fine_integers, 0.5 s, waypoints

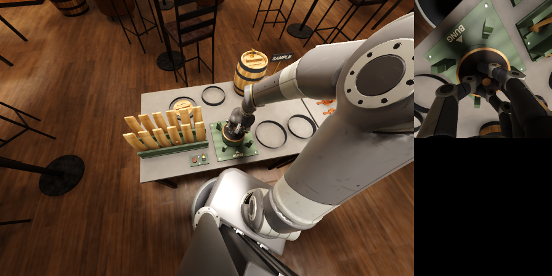R 394 215 119, 0 7 -100, 2 100 7, 14, tips 0 -14 176, 30 -4 173, 0 23 179, -30 -4 173. Base. Camera -7 185 797, 37 20 -91, 47 -88 0
39400,21525,11902,-316,-31388,-1112,1358,0,-1361,17552,3034,-355,17349,0,2327,17911,-3034,-354,17349,0,0,0

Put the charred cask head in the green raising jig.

39220,20798,7473,-336,-31367,-1965,0,0,39,16945,3034,-370,17351,0,-168,16915,-3034,-368,17351,-18,0,0
